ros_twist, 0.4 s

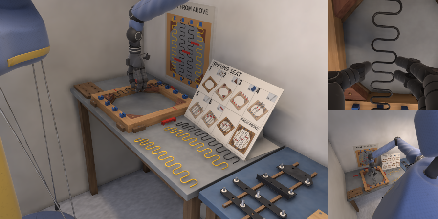R 605 -212 98, 0 0 -100, -38 -93 0, 45, tips 0 -34 176, 15 33 178, -15 33 178. Base. Camera -542 -1128 696, 75 49 -45, 55 -84 0

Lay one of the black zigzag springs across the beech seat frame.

twist: {linear: {x: 0.004, y: -0.004, z: -0.019}, angular: {x: -0.01, y: -0.05, z: 0.02}}
gripper: {position: 0.030}
thumb: {thumb_x: 0.000, thumb_y: 0.000, thumb_z: 0.000}
index: {index_x: 0.000, index_y: 0.000, index_z: 0.000}
middle: {middle_x: 0.000, middle_y: 0.000, middle_z: 0.000}
cmd_vel: {linear: {x: 0.000, y: 0.000}, angular: {z: 0.000}}
